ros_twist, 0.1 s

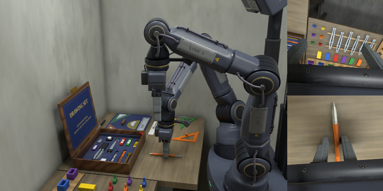R 355 -10 17, 0 0 -100, 13 99 0, 25. L 375 322 345, 0 0 -100, 0 100 0, 110. Base. Camera 341 1212 695, 8 -94 -33, -100 -8 -3

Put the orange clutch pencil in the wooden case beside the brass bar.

right_twist: {linear: {x: 0.000, y: 0.000, z: 0.000}, angular: {x: 0.00, y: 0.00, z: 0.00}}
right_gripper: {position: 0.006}
left_twist: {linear: {x: 0.000, y: 0.000, z: 0.000}, angular: {x: 0.00, y: 0.00, z: 0.00}}
left_gripper: {position: 0.110}
cmd_vel: {linear: {x: 0.000, y: 0.000}, angular: {z: 0.00}}
